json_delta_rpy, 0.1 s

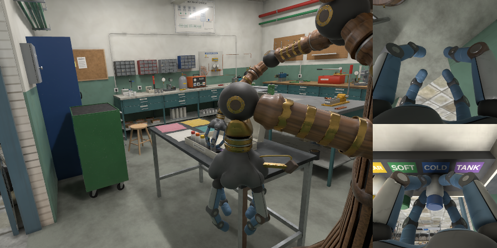R 737 -180 65, 14 29 -95, -34 91 23, 31, tips 0 -24 178, 24 0 179, -1 27 178, -26 -1 179. L 231 624 229, 0 0 -100, -90 44 0, 56, tips 0 37 179, 38 0 179, 0 -38 179, -38 0 179. Base. Camera 52 1057 590, 57 -78 -26, -82 -58 -5

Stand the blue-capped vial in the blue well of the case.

{"right": {"position": {"x": -0.6, "y": 0.5, "z": -1.7}, "grip": 0.09}}
